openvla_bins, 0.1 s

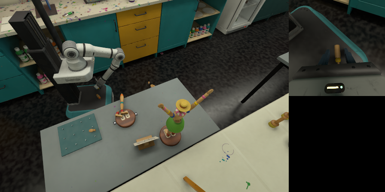R -568 -108 1736, -51 20 84, 55 -68 49, 47. Base. Camera 1662, 1 -57 -82

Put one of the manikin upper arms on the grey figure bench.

127 129 130 128 128 128 108 128 128 128
